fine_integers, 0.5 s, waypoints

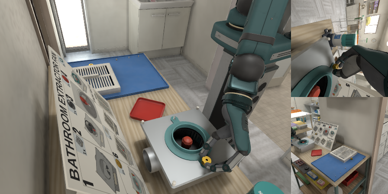R 569 401 103, 63 -13 -77, 14 99 -5, 17, tips 15 29 125, 21 62 126, 5 61 126. Base. Camera 837 544 496, -38 -67 -64, -89 45 5
56902,40128,10284,1497,24415,-1231,1715,1493,2932,12476,2147,6228,12593,454,6065,12555,0,0,0

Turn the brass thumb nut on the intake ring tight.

57213,40039,10118,10248,27903,-578,14,1668,4508,11959,2024,5411,12251,454,5865,12355,35,2,0
